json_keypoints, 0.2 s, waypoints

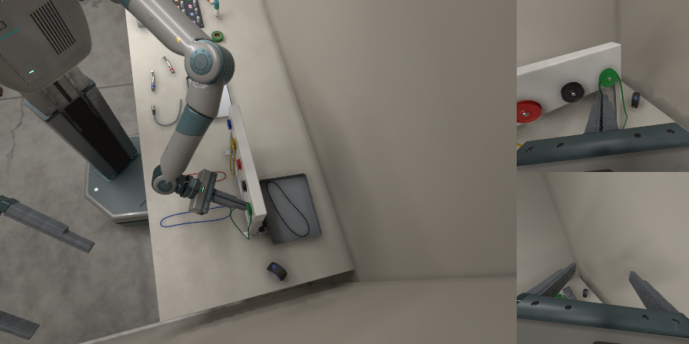R 648 -323 1461, 90 19 -39, 10 -96 -25, 128. L 744 50 1045, 81 39 -44, 44 -90 0, 2. Base. Camera 849 -178 1949, -14 36 -92, 80 59 11
{"right": {"points": [540.2, -345.6, 1508.2, 641.2, -251.4, 1479.8, 655.5, -394.1, 1443.1]}, "left": {"points": [646.6, 2.5, 1097.6, 748.6, 39.7, 1045.3, 738.7, 59.9, 1045.2]}, "base": [0.0, 0.0, 0.000]}

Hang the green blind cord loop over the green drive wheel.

{"right": {"points": [540.3, -345.6, 1508.2, 641.3, -251.5, 1479.6, 655.5, -394.2, 1443.2]}, "left": {"points": [646.6, 2.4, 1097.5, 749.0, 38.8, 1045.2, 738.3, 60.7, 1045.2]}}
